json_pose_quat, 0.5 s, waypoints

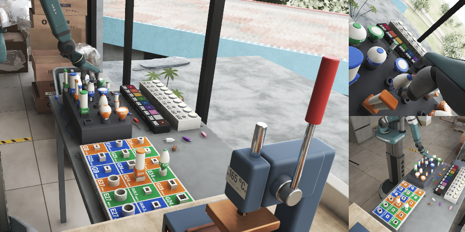R -21 555 164, 0 0 -100, -12 99 0, 17, tips 15 24 124, 16 68 125, 7 44 71. Base. Camera 1548 176 787, -80 43 -42, 43 90 10
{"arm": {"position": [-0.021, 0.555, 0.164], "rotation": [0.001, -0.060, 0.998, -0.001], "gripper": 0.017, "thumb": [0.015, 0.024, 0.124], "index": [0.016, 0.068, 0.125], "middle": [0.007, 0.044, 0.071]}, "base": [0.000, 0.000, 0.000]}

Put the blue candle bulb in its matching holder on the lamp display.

{"arm": {"position": [-0.008, 0.556, 0.242], "rotation": [0.001, -0.047, 0.999, 0.000], "gripper": 0.002, "thumb": [0.016, 0.034, 0.122], "index": [0.016, 0.058, 0.123], "middle": [0.007, 0.044, 0.065]}}
